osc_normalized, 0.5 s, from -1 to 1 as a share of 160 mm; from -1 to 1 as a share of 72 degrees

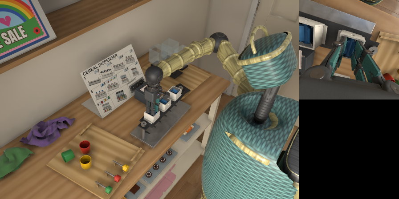R 568 -99 183, 0 -1 -100, 0 100 -1, 22. Base. Camera -26 795 1229, 42 -61 -67, -81 -59 3

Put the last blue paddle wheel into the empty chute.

[0.002, -0.002, -0.006, 0.000, 0.000, 0.000, 0.42, 0.000, 0.000, 0.000]
